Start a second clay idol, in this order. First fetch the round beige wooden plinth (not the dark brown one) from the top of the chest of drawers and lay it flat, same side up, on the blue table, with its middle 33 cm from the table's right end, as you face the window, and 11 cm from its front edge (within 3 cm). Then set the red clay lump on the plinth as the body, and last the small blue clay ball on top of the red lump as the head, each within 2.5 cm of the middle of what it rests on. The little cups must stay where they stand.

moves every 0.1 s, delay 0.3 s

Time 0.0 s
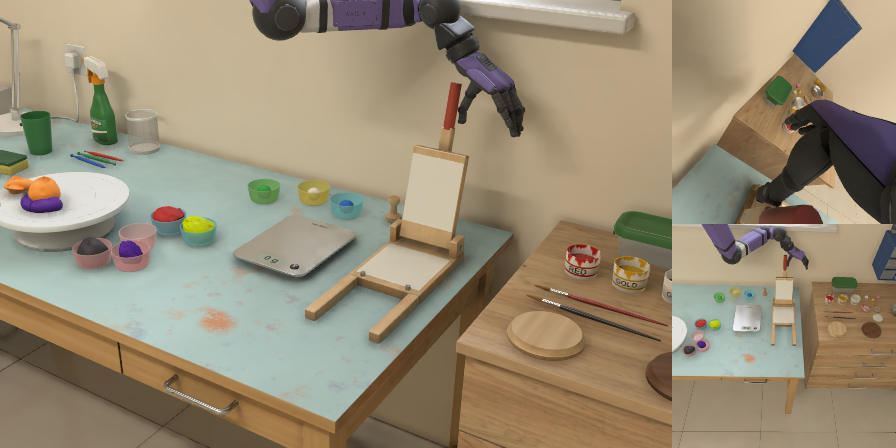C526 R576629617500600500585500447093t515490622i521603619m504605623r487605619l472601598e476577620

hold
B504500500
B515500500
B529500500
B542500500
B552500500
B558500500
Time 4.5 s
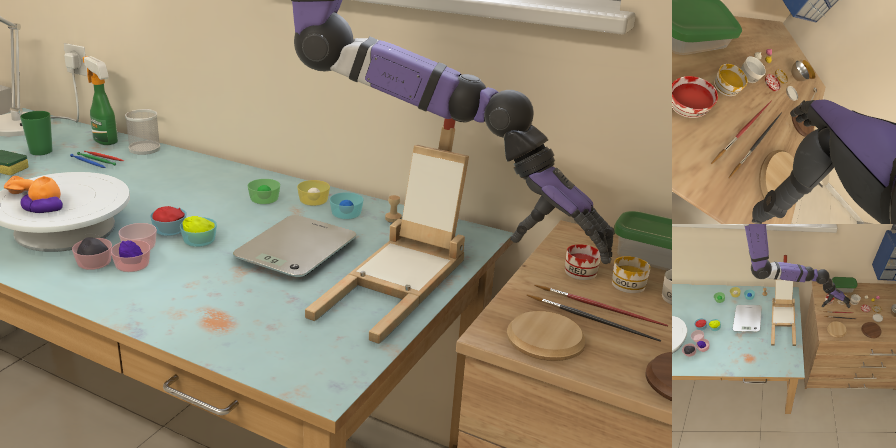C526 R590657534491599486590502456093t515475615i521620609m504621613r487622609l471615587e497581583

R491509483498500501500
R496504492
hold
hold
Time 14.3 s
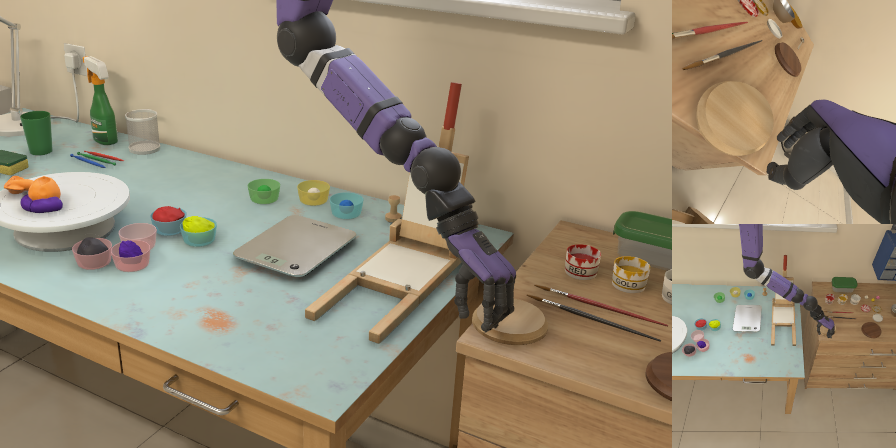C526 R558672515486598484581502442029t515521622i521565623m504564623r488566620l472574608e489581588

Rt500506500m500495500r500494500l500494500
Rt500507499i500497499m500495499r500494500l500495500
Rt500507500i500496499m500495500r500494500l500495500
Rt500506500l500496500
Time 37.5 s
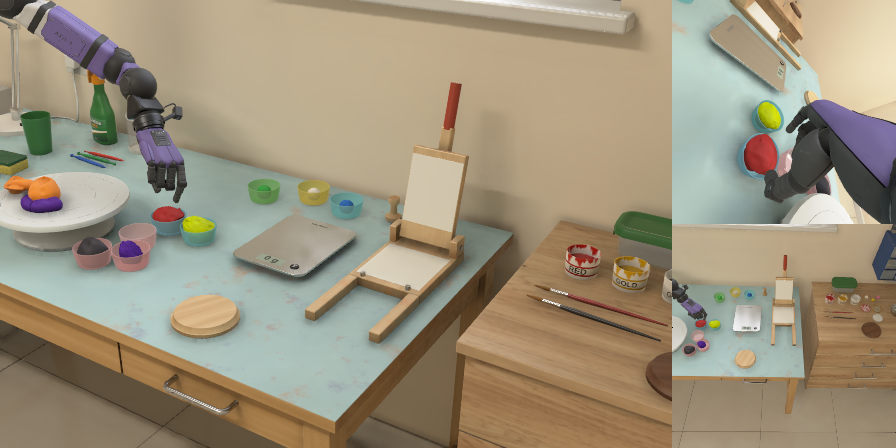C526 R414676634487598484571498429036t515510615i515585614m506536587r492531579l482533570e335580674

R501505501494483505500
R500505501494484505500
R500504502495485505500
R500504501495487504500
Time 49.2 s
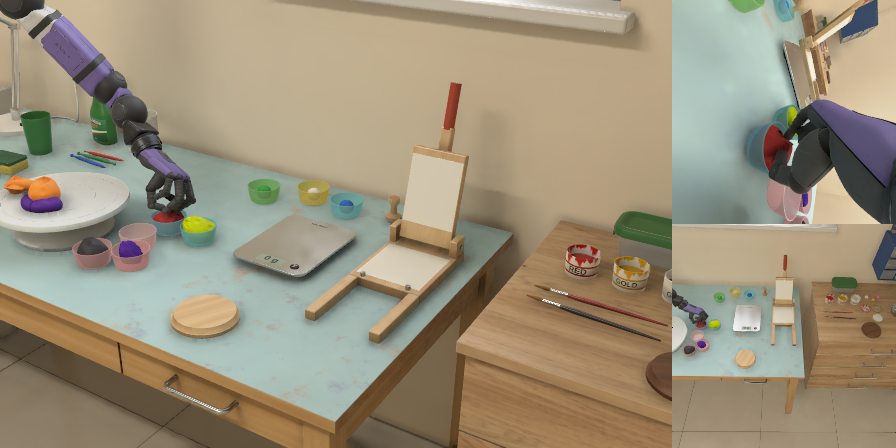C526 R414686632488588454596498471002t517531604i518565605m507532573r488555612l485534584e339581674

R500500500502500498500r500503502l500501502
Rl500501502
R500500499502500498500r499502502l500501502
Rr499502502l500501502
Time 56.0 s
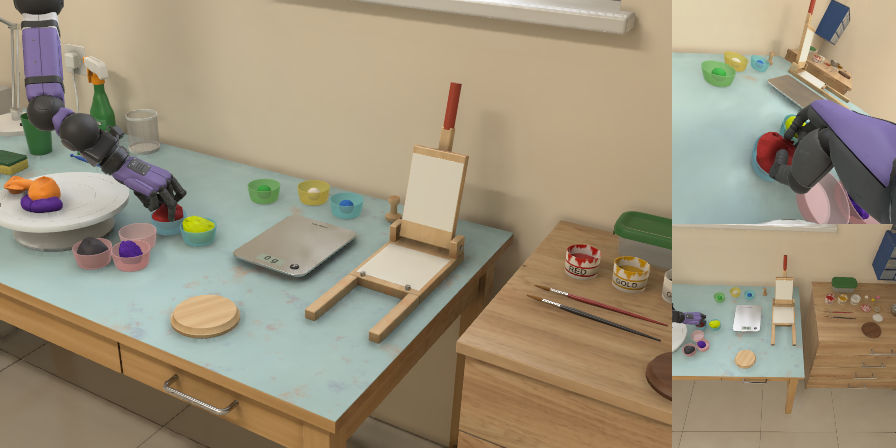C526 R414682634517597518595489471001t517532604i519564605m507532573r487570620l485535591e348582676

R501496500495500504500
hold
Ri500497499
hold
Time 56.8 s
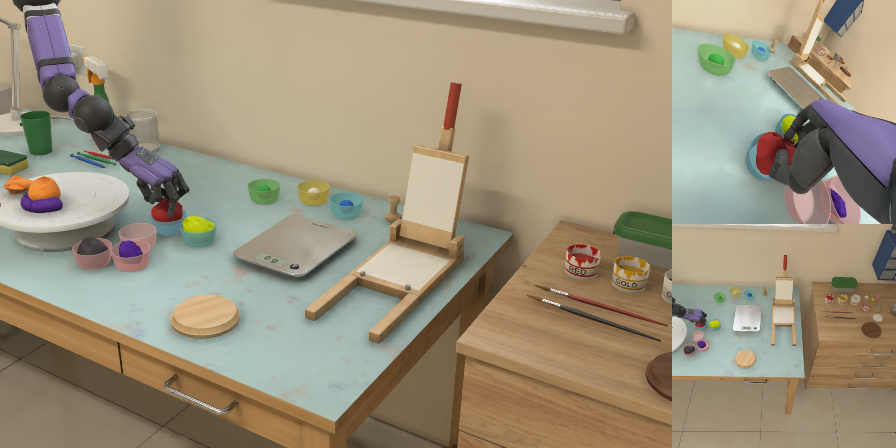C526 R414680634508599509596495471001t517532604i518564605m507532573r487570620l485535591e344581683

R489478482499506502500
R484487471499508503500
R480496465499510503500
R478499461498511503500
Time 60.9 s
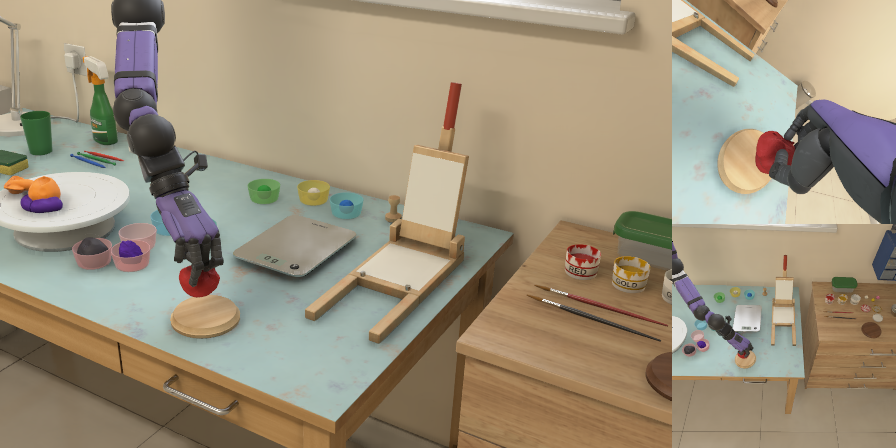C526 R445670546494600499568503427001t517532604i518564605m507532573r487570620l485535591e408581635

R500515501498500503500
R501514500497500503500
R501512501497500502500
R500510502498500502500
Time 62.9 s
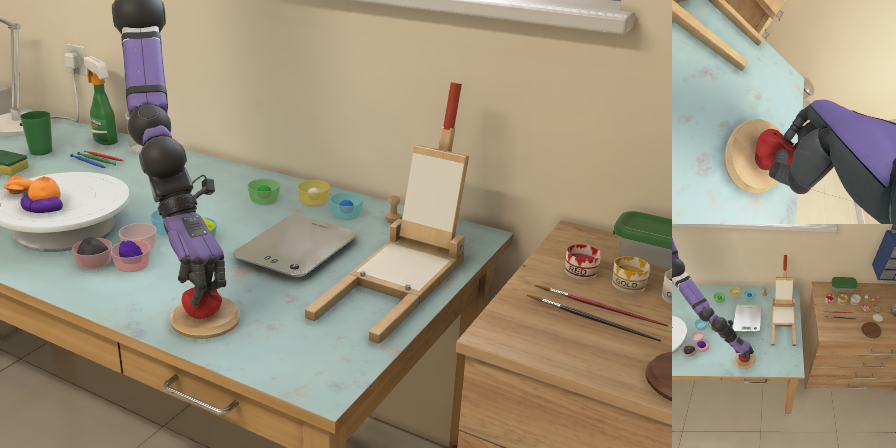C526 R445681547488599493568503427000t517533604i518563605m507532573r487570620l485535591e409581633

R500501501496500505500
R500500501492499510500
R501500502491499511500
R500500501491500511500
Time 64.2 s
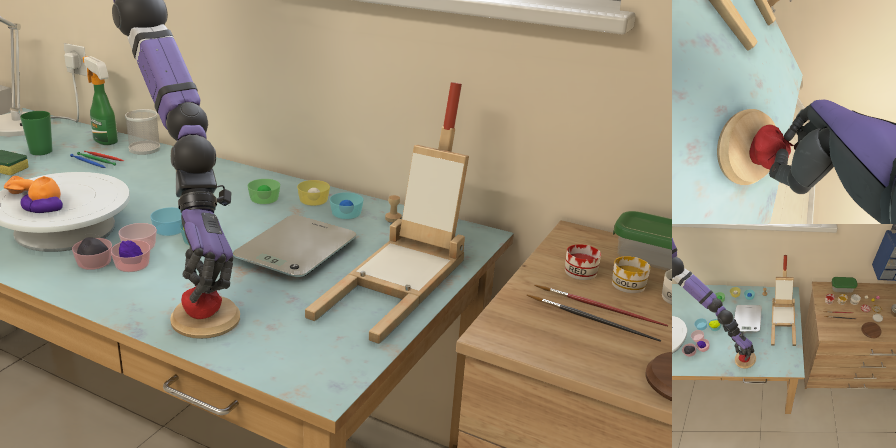C526 R444680546465590474568505427000t517533603i518563605m507532573r487570620l485535591e409581635

Rt499492501i499509500r503484472
Ri500501500m500500502l498501497
Rr500498494
Rm500500501
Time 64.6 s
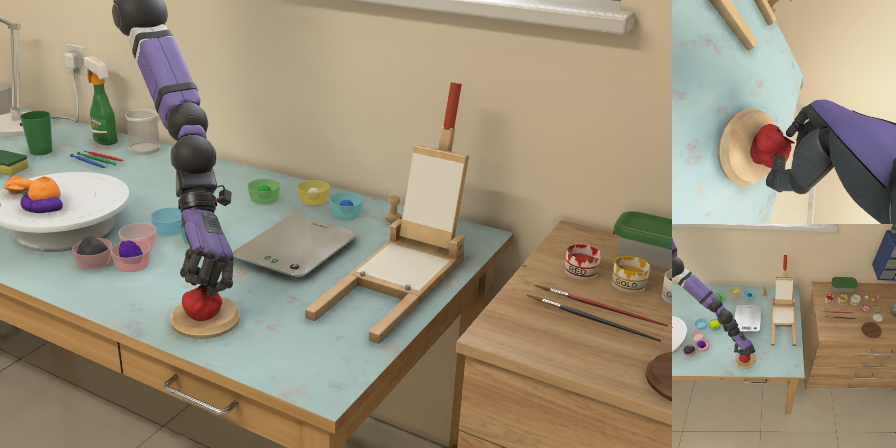C526 R444680546465590474568505427023t516519606i516579605m506536585r491534584l483532572e409581635

R500499500502501498500
R500497500505501496500
R500494499508501493500
R500492499511501491500
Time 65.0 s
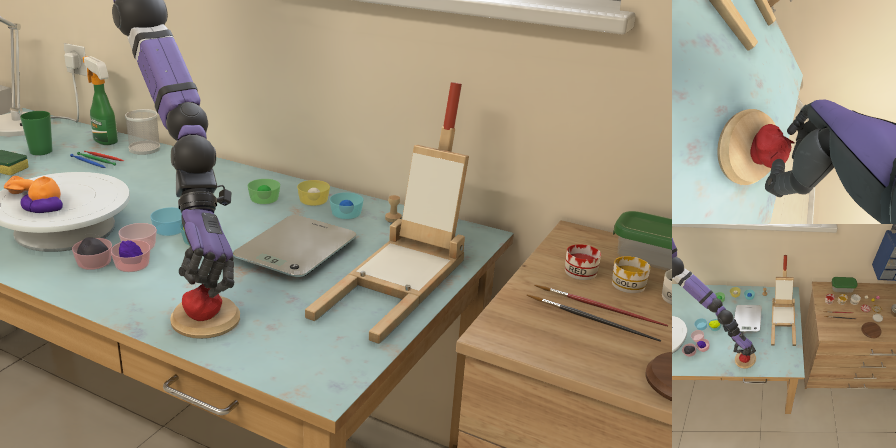C526 R444680546465590474568505427022t516519606i517577605m506536587r491532579l482532571e409581636

R499491499513501490500
R499491499513501490500
R499492499511501491500
R499494499509501493500
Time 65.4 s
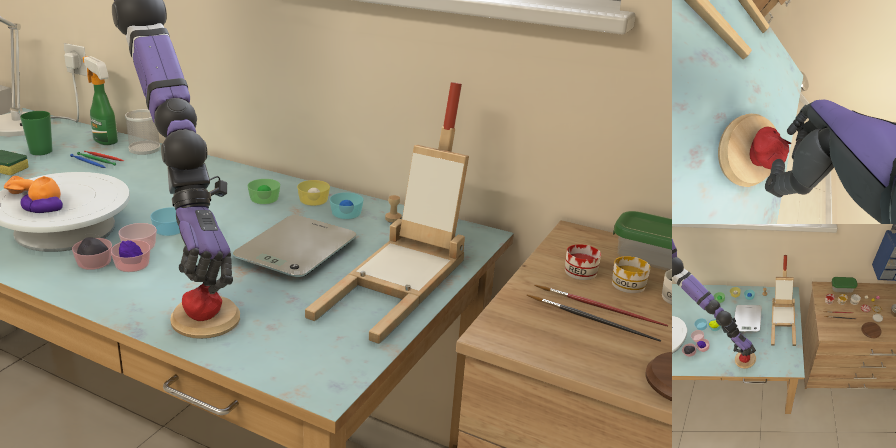C526 R444678547475596488568508427022t516519606i517577605m506536587r491532579l482532571e409581635

R499497500506501496500
hold
hold
hold
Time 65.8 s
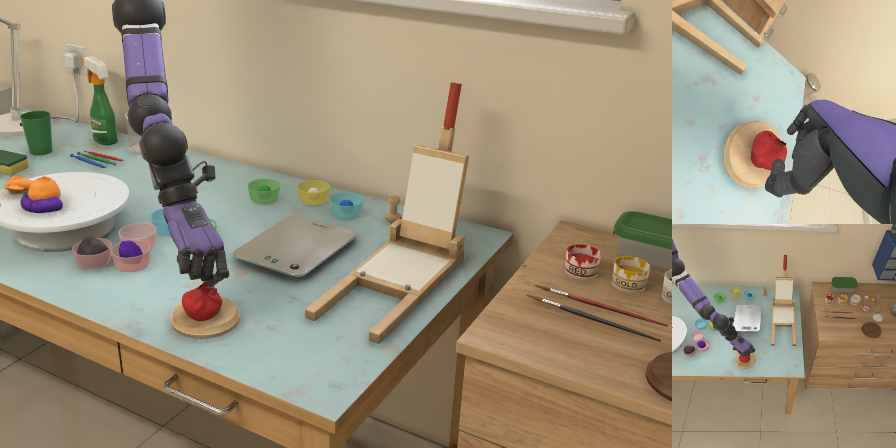C526 R444675547486599503568512427022t516519606i517577605m506536587r491532579l482532571e409581632

R500500499t500503498i500496500
R499501499501500499500t501504498i501495500
R499501499502500499500t501504499i501495500
R498501498502500499500t501505500i501495500
Ri500495500
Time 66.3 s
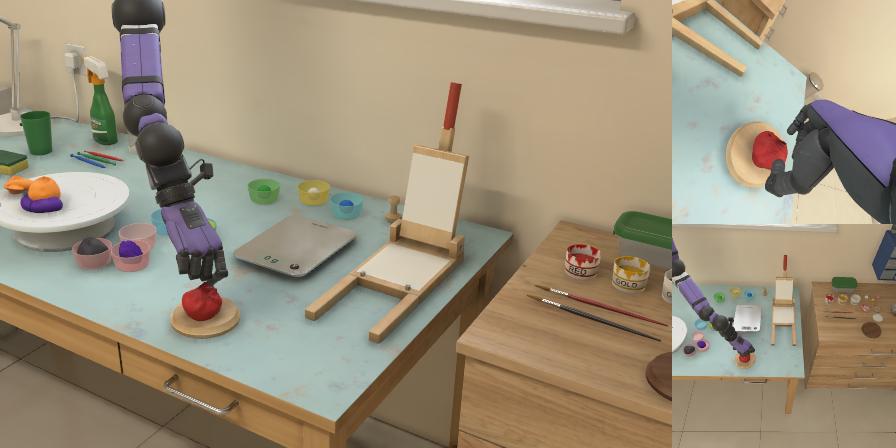C526 R444675547487599505568512427018t516522605i517574605m506536587r491532579l482532571e409581632

R498501499501500499500t500503500i500495500
R499502500502500499500t500502499i500495499
R499501498502500499500t500502499i500495499
R499501498502501499500t500503500i501495499
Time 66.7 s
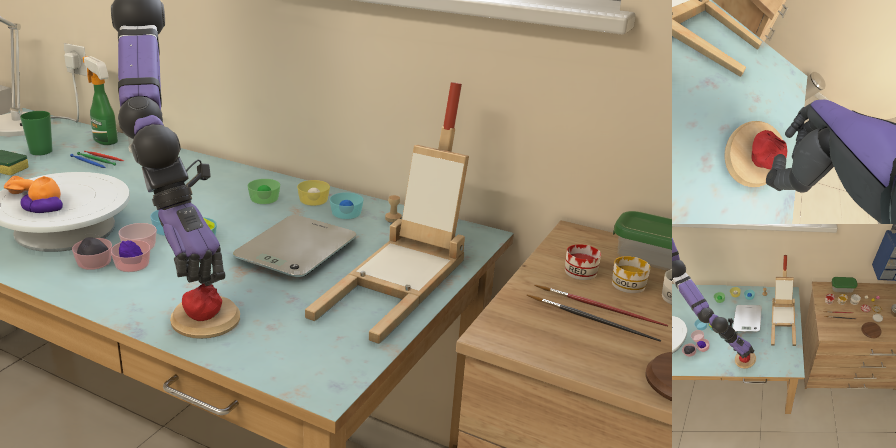C526 R444676547489599507568513428010t517526605i518568605m506536587r491532579l482532571e410581630

R499501499501501499500t500503500i501495499
R499501500501500499500t500503500i501495499
Rt500503500i500496499
Rt500503500i500496499
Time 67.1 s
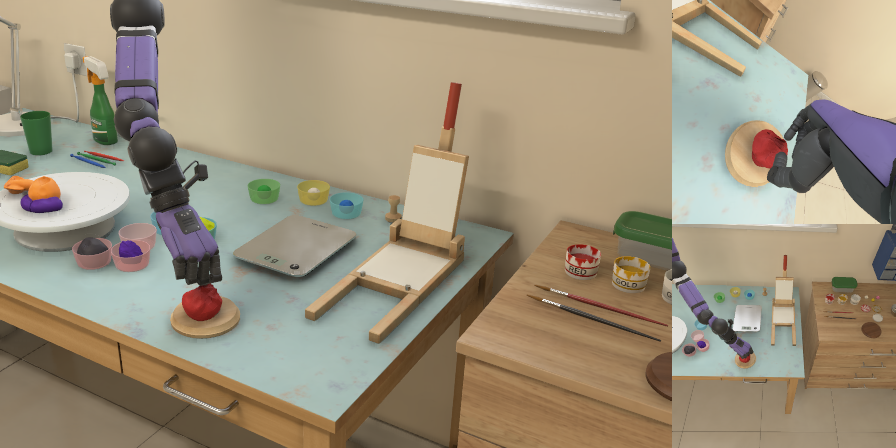C526 R443676546490599510567514427005t517529604i518563604m506536587r491532579l482532571e410581628

Rt500504500i500496499
Rt500504500i500496499
Rt500504500i500496499
Rt500504500i500497500
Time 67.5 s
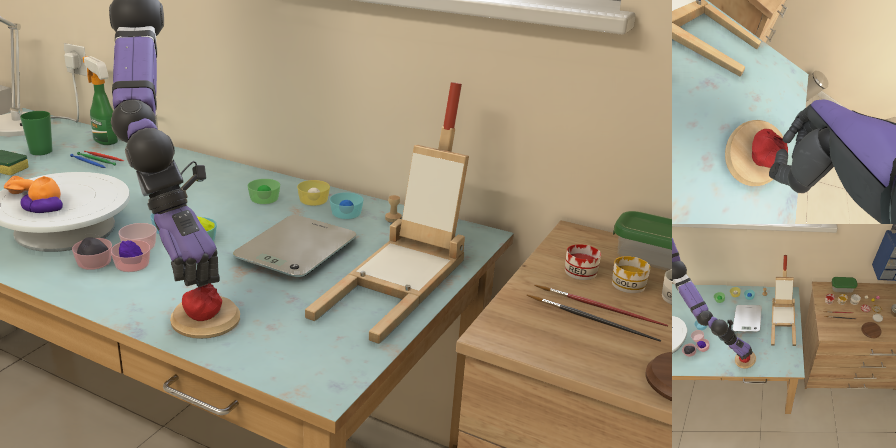C526 R443676546491599510568514428000t517533604i519557603m506536587r491532579l482532571e410581627

Rt500504500i500498500
Rt500504500
R500501500
R501503500t500503500
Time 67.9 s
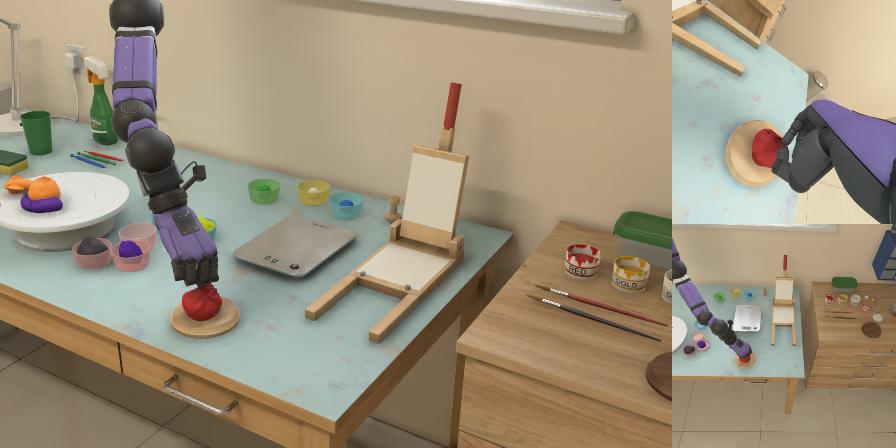C526 R443676546491599510568514428000t517538604i520553603m506536587r491532579l482532571e410581627

R501505500500500501500
R500507500501500501500t500503499
R500510500502500501500t500498499i500499499
R500511499502500502500t501500498i501497498m500499498r500499496l501500498
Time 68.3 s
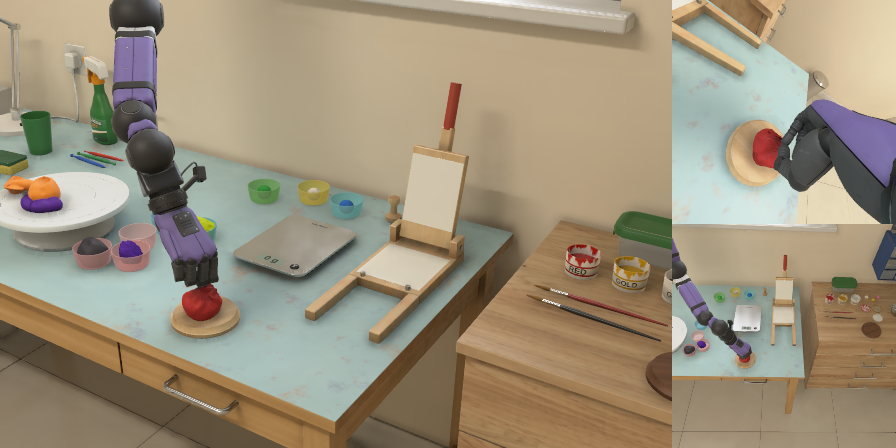C526 R443677546490599510568514428000t517541605i520554603m506536587r491532579l482532571e410581627

R501512500t501501498i501496498m500499496l501499497
R501514501501500501500t501505497i501495497m501498496r500499496l501499496
R500515502502500502500t501507497i501495497m501498496r500499496l501499496
R499515503m500498496r500499496l502500496
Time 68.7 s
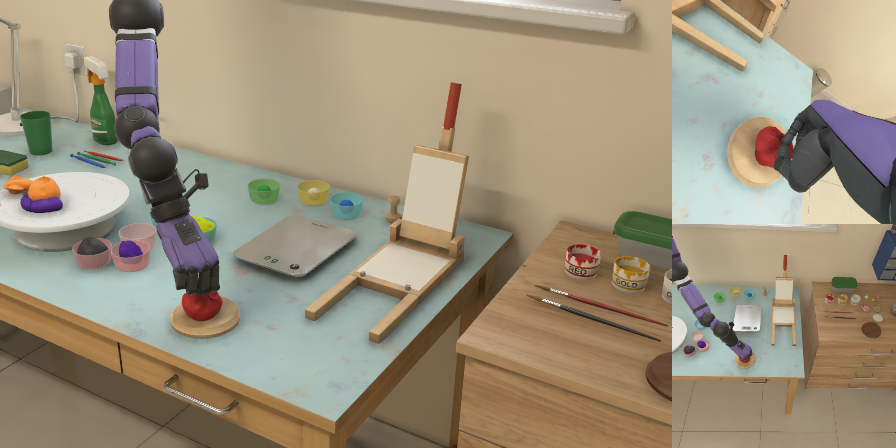C526 R443681546488599513567517428000t517540603i520552602m506535586r491532578l482532569e411580623

R499514505502500501500m500499496r500499496l502500496
R499513506502500501500t500506499m500499496r500499496l501500496
R499513506i499496499m500499496r500499496l500499496
Rm500499496r500499496l500499496
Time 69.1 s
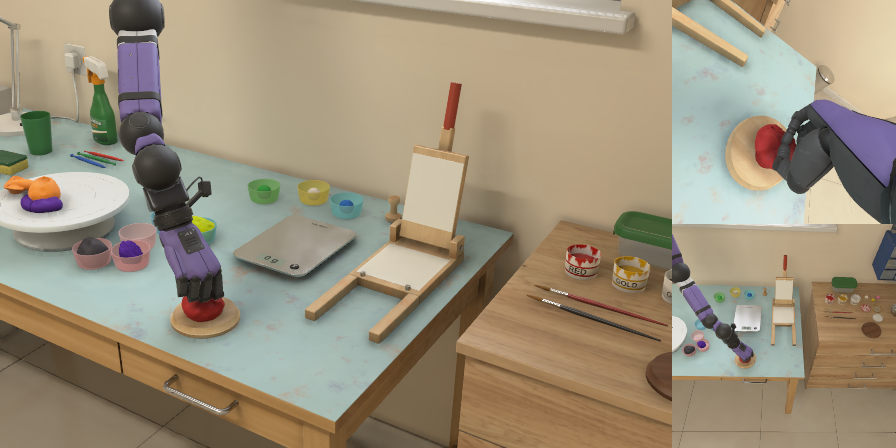C526 R444684545487598514567519428000t518540601i522551600m507533580r491530573l484531563e412580619

Rm500499496r500499496l500500497
Rm500500496r500500496
Rr500500496
Rm500500497r500500496
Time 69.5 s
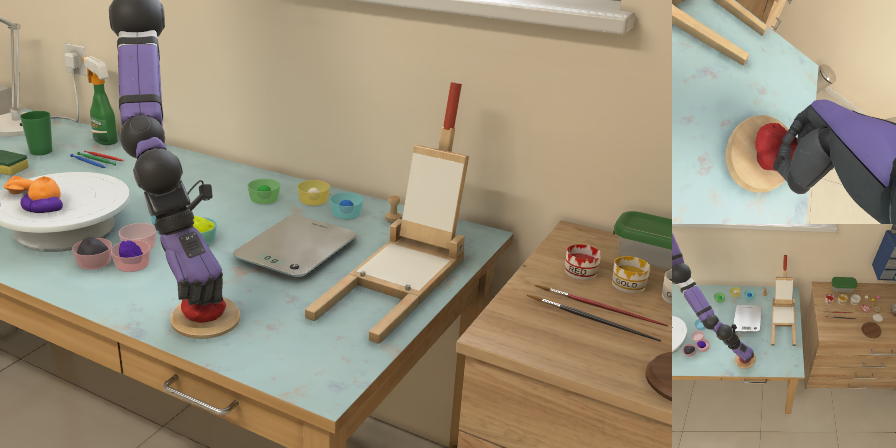C526 R444685545487598514567519429000t517540601i520551599m507532575r492529569l483530559e412580618

Rm500500497
Rr500500497
R497507506
R497502506500499500500
R498496506499498499500
R498488505498497498500
R499481502497497497500t501505498
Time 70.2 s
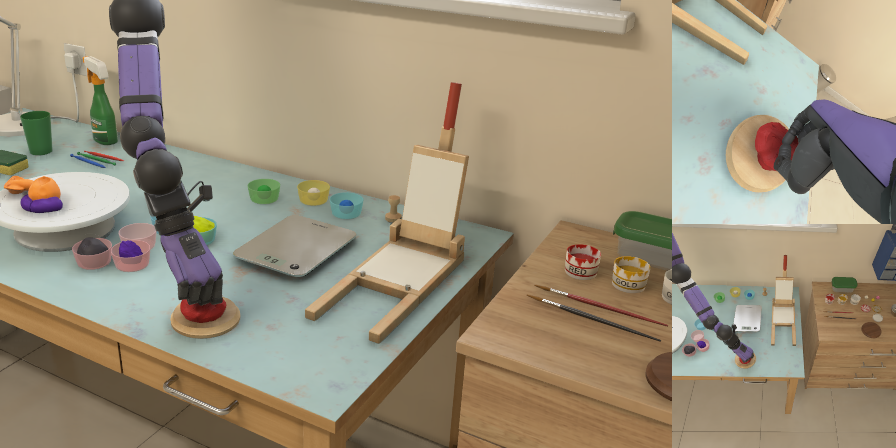C526 R444685545487598514568519429000t517541601i520551600m507532570r492529565l483531556e412580619

R500478499496496496500
R500480500496496496500
R500485501
R500490500499498498500
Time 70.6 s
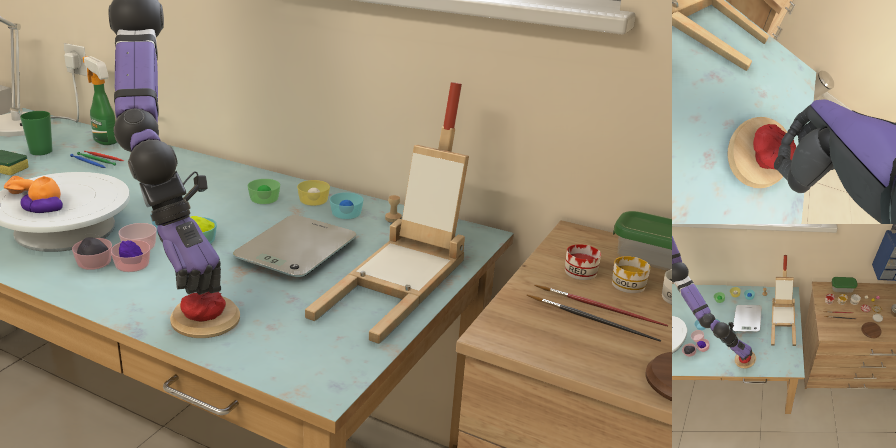C526 R444679546490599510571514431000t517541603i520551601m507532570r492529565l483531556e410581625

R500495499
Rt501504499i501497499m500500499r500500497l501500499
Rt500501500i500499500m500501502r500501499l501500502
R500500500i500500499m500501505r500501501l501500504
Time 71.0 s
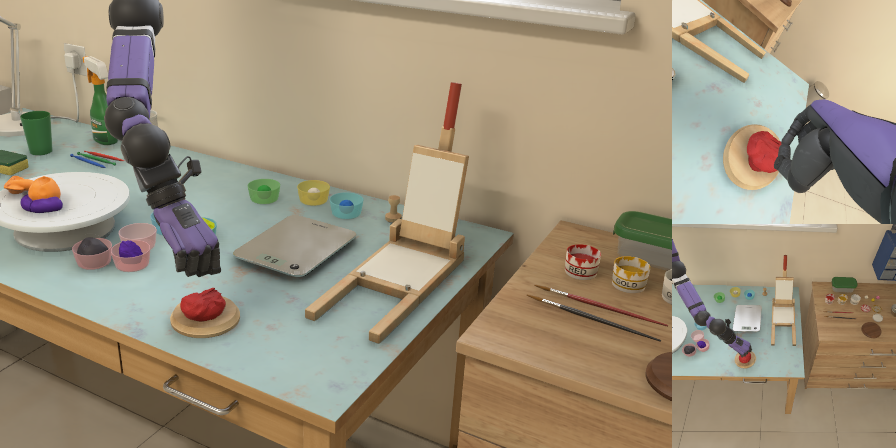C526 R444673546494600506574509434000t517541603i520551601m507532570r492529565l483531556e409581628

Ri500500499m500501506r500501503l500500506
R500499501499497500500m500501505r500500503l500500505
R500498502499492500500m500500504r499500502l500500504
R500498503500488500500l501500503
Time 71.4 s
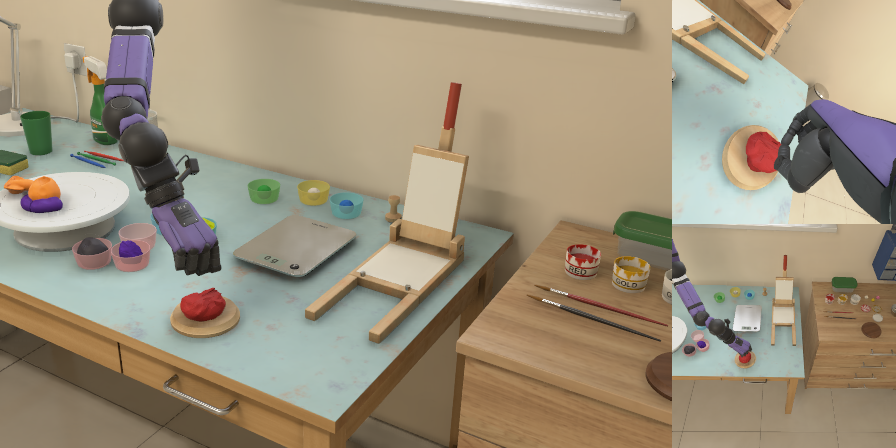C526 R444673546494600506574509434000t517541604i520552602m507533574r492529567l483531559e409581628

R500497503500485499500t501501499m500500502
R500496504500483499500
R499496504500482500500i500498499r500500499
R500496504500482500500
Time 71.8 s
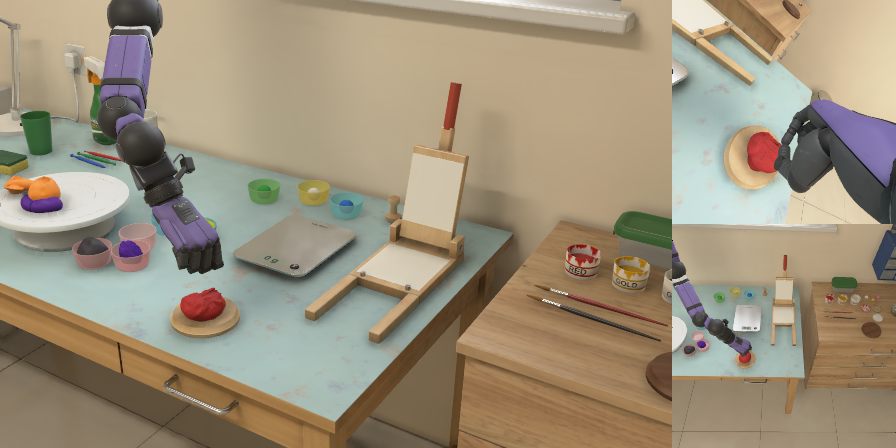C526 R444671547493600504584508447000t517541603i521552602m507533578r492530570l483530562e409581626

R500497504500484499500t501502499
R500497503500487499500t500502499
R499498503501491500500l500501502
R500499502501495500500
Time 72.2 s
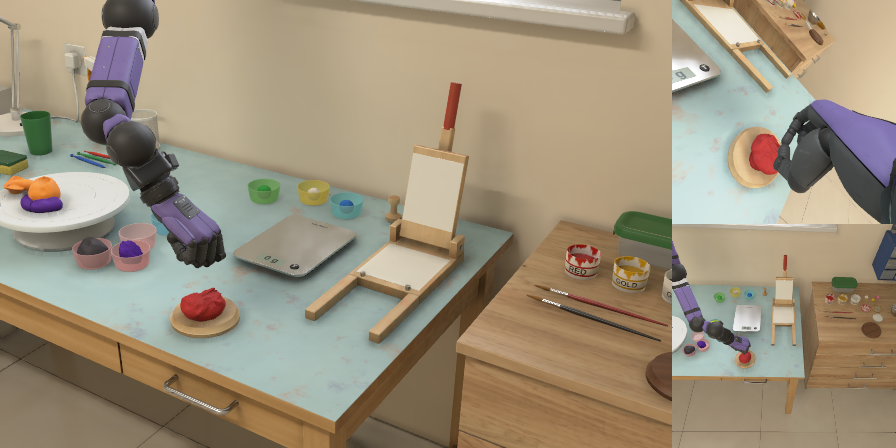C526 R444670549493600502595507471000t518540603i520552601m507533578r492530570l483530562e408580619

Rr500500499
hold
Rl501500501
Ri500499500
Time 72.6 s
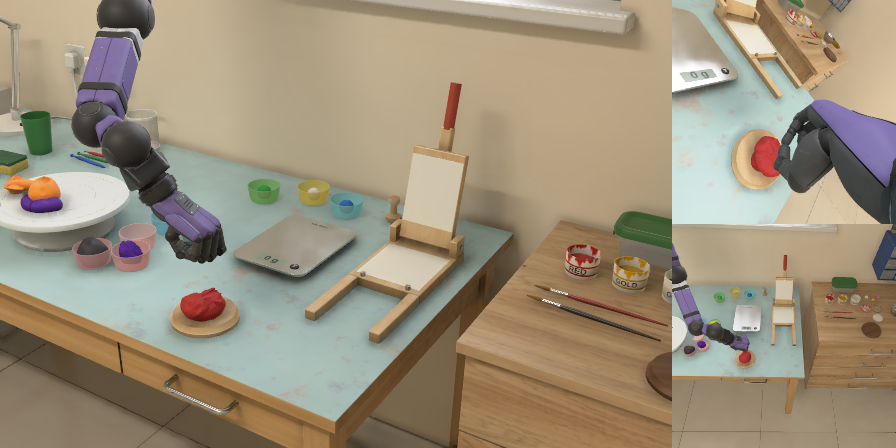C526 R444669549493600501598507479000t517540603i520552601m507533578r492530570l482531563e407579617

Rt501498504i499504507
Rt500485513i496520517m500501503r500500501
Rt495467518i495539517m500502506r500501503l501501502
Rt500458514i497541509m499503507r499501506l500501502
Rt500469506i499531500m499502506r499501506l500500502
Rt501484501r499501503l500500502
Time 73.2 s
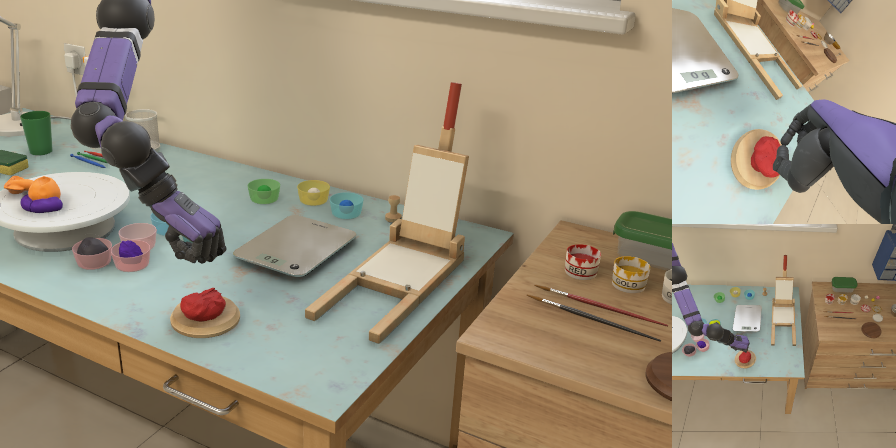C526 R444669549493600502598507479013t516525617i517572619m507534581r492530572l483531564e407579616

Rt500491499r500501502l500501506
Rt499494499
R501500501t499501499i500497501
R506500509500499500500t499511500i500490503
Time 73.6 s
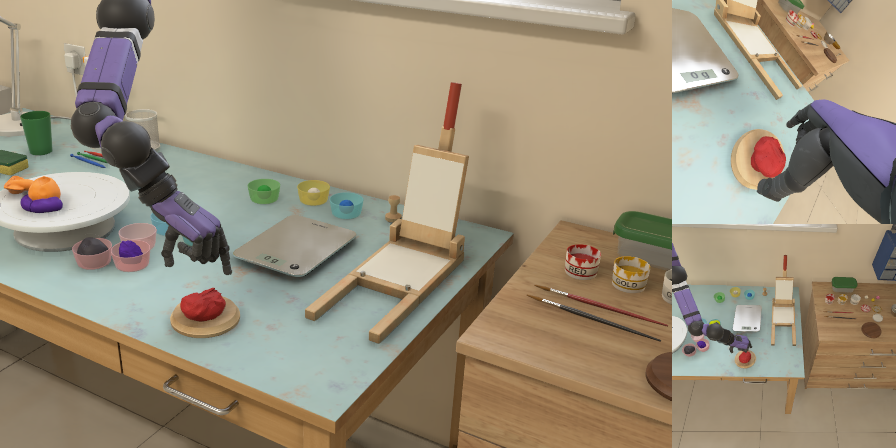C526 R444669549493600502598507479061t516494623i516603619m506536587r491531577l482532567e407579616

R511500519500498500500t499512500
R518500531500496500500t500512500i500491502
R522499539500495500500t500511500i499489502
R526499545500495500500t500510500i499490502
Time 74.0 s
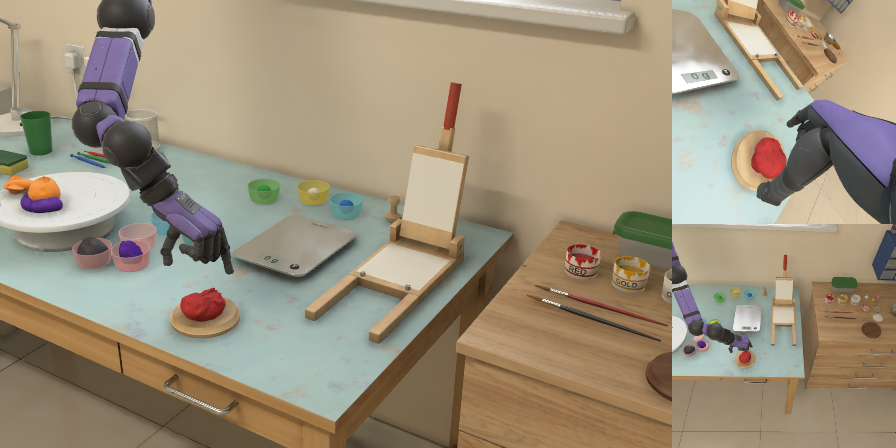C526 R446669554493600502598507481050t515500622i516595621m506536587r491532579l482532570e408580620

R526498546500495500500t500508500i500491501
R527498546500495499500t500506500i500488500
R527499547500495499500t500504500
R527499548500495500500t500504500i500497500
